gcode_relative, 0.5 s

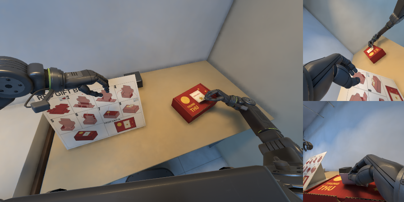R 474 -369 890, 0 93 -37, 78 23 58, 0, tips 14 37 104, 18 44 106, 4 44 104, -10 44 101, -22 39 91. L 400 138 1081, 17 -29 -94, -47 81 -34, 13, tips 12 -27 104, 17 -52 105, 4 -52 105, -10 -53 102, -23 -55 92. Base. Head -6 52. Camera 126 -8 1360, 61 -7 -79, -11 -99 0

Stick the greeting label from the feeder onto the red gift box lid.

T1 G91 G1 X0.1 Y-0.1 Z-0.1
T1 M100 (index) -0.2 -1.0 -0.6
T2 G91 G1 X0.1 Y-0.1 Z0.0 A0.0 B0.0 C0.0 S13.2
